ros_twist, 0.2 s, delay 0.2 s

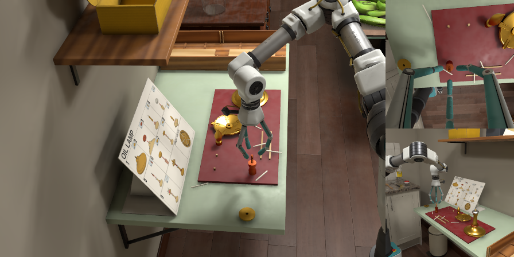R 398 -367 932, 0 0 -100, -62 -79 0, 40, tips 0 -26 199, 23 13 199, -23 13 199. Base. Camera 384 891 2134, 12 -75 -65, -99 -8 -10

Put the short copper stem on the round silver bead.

twist: {linear: {x: -0.001, y: 0.005, z: -0.108}, angular: {x: 0.00, y: 0.00, z: 0.00}}
gripper: {position: 0.040}
thumb: {thumb_x: 0.000, thumb_y: 0.000, thumb_z: 0.000}
index: {index_x: 0.000, index_y: 0.000, index_z: 0.000}
middle: {middle_x: 0.000, middle_y: 0.000, middle_z: 0.000}
cmd_vel: {linear: {x: 0.000, y: 0.000}, angular: {z: 0.00}}
